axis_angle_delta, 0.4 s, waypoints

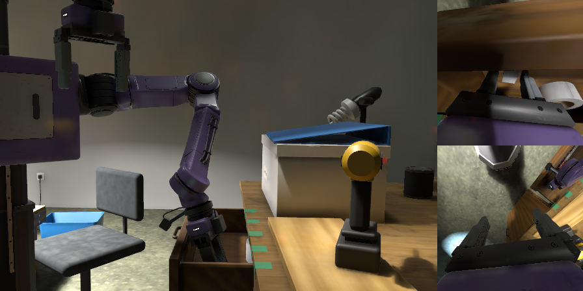R 418 67 1147, 0 0 -100, 0 100 0, 94. L 442 349 740, 30 17 -94, -49 87 0, 46. Camera 1049 -234 1100, -72 69 -9, 69 72 1

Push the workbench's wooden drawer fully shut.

right position: 0.0 0.0 0.0
left position: -0.9 -2.3 5.8; rotation: 0.42 -0.44 0.79 3.2
